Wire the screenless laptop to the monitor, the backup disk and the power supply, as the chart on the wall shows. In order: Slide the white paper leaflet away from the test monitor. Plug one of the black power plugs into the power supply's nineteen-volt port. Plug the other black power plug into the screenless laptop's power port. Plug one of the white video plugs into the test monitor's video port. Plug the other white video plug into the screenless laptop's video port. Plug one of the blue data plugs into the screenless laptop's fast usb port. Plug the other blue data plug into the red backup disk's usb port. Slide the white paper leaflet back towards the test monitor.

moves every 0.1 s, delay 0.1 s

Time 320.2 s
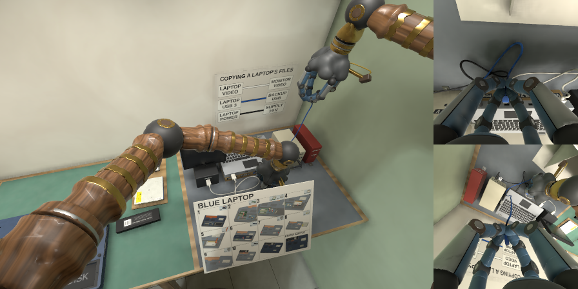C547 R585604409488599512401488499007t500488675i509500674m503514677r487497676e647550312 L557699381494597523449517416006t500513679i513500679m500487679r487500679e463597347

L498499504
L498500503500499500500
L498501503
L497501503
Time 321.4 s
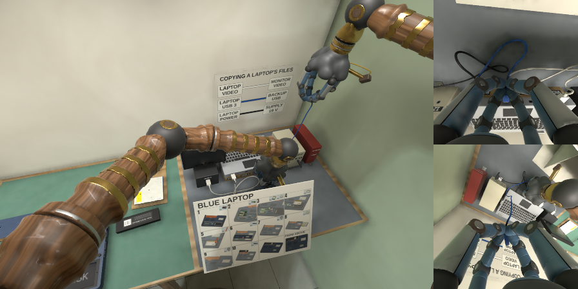C547 R585604409488599512401488499007t500488675i509500674m503514677r487497676e647550313 L555700386491597523451516414005t500513679i513500679m501488678r488501679e465598347

Lm483523484
Lr521481485
Lm482523484
L497498505
L496498507
L495499509r520480485
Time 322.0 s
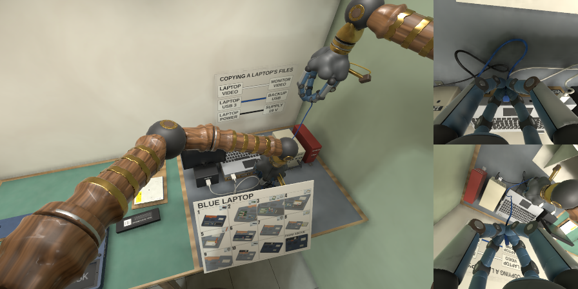C547 R585604409488599512401488499007t500488675i509500674m503514677r487497676e647550313 L555700386491597523451516414005t500513679i513500679m501489678r488502678e465598347

L495500511m481522485e504499499
L495499512m481521485r519478486e505496500
L495499511m480520485r519477486e504498500
Lm480519486r518476487e503501499
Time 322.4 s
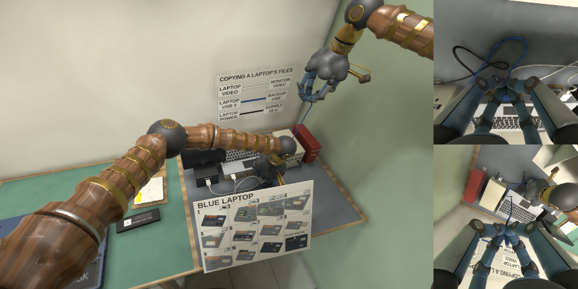C547 R585605410488599512401488499007t500488675i509500674m503514677r487497676e647550313 L555700388492597523451516414004t500514679i514501680m502490678r489504677e465597347

Lm479518486r518475487
Lm479517487r517474487
Lm478517487
Lm478516487r517473487
L496498506t500497499m477515488r516472488
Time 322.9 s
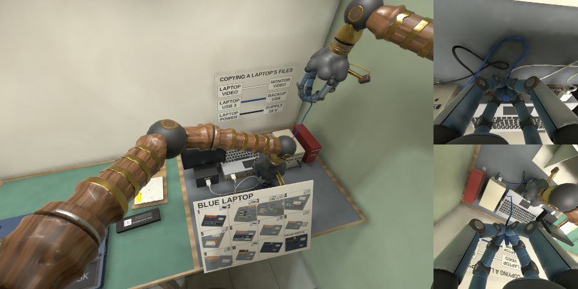C547 R585605410488599512401488499007t500488675i509500674m503514677r487497676e647551314 L555701389492597522451516414004t500514679i514502680m502491677r489504677e465598347

L497498502r516471488
L498499500m476515488r516471488
L499499499
L499499498m477516488r516472487
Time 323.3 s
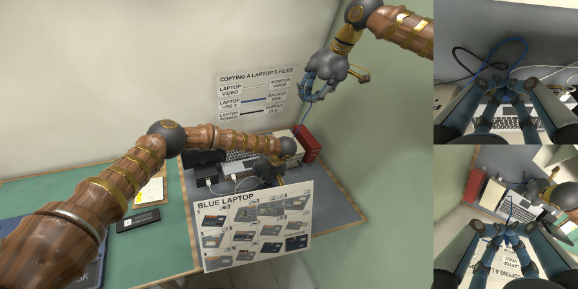C547 R585605410488599512401488499007t500488675i509500674m503514677r487497676e647551313 L555701387491597523451516414005t500512679i514500680m501488678r488501678e465598347

L499498497t500500499m477517487
Lt500501500
hold
Lm480521485r520477485
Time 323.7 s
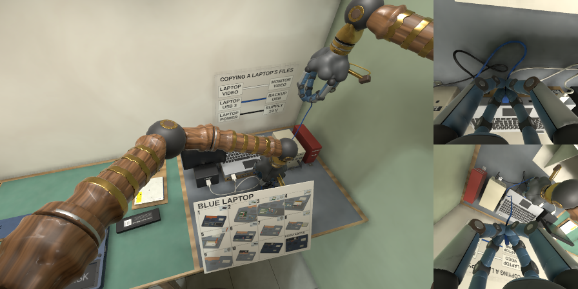C547 R585605409488599512401488499007t500488675i509500674m503514677r487497676e647551313 L555701386491597523451516414009t500512678i513500679m498484680r485497680e465598347

Lm481522485r521478485
Lt500503500i502500499m482519485r518479485
L499499503t500509500i508500499m482513486r512479486
L498499504t500513500i513500500m482506487r504480487
Lm482504488r502480488
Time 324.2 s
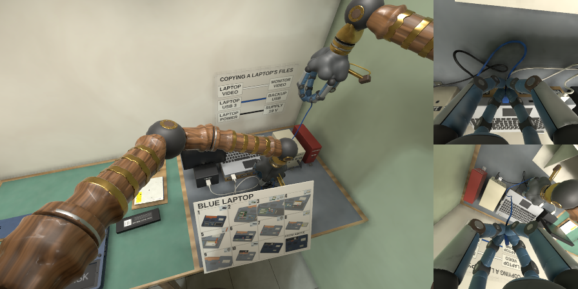C547 R585605409488599512401488499007t500488675i509500674m503514677r487497676e647551313 L555701386491597523451516414013t500516679i515500678m498484678r485497678e465598347

L498498502m484502491r500481491
L498498502m485500494r499482494
L498497502m485499497r499482497
L498497502t500499500i498500499m497493503r493494503
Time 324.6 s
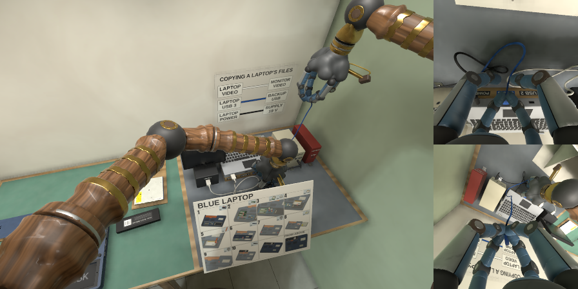C547 R585605409488599512401488499007t500488675i508500674m503514677r487497676e647551313 L555701385491597523451516414025t500526679i526500679m492482671r481493671e465598347

L498497502t500494498i491500496m505497504r497504504
Lt500489495i483500492m508504500r504507500
Lt500487493i481500490m506510497r509506497
L499499500t500506502i508500503m503493506r493504506
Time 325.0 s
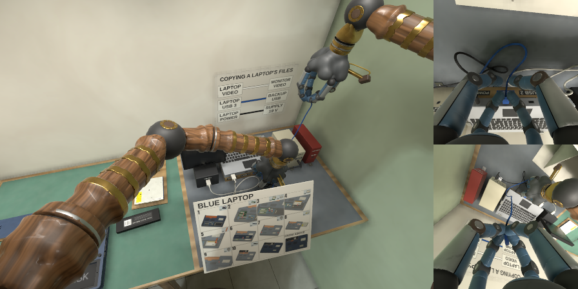C547 R585605409488599512401488499007t500488675i509500674m503514677r487497676e647551313 L555701385491597523451516414021t500520677i518500675m497479674r480497674e465598347

Lt500511505i515500507m502489507r488503508
Lm501488507r487501508
Lm500496502r496500502
L499498498r501499499
